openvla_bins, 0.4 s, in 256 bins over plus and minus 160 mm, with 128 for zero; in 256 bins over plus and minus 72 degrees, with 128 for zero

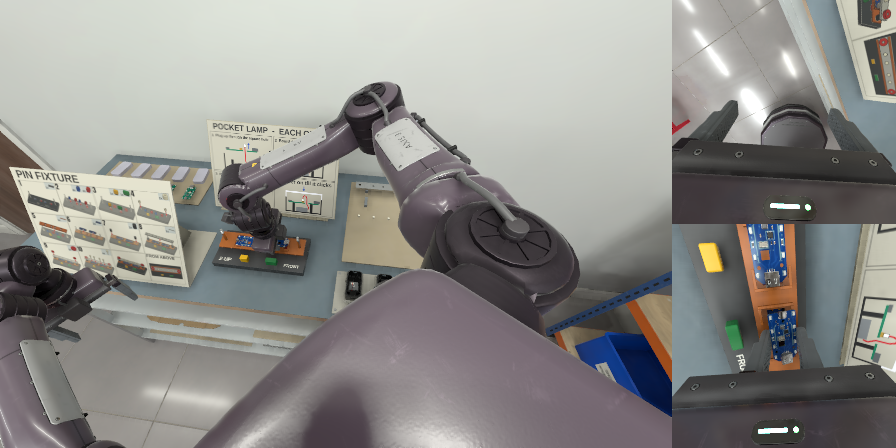R -172 50 749, 3 34 94, 12 -93 34, 29. L -515 201 570, 0 62 79, 65 -60 47, 110. Base. Head -49 52. Camera 681, 0 -62 -79

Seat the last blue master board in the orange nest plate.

131 129 128 128 129 131 0 128 128 128 128 128 128 255 128 128 128 128 128
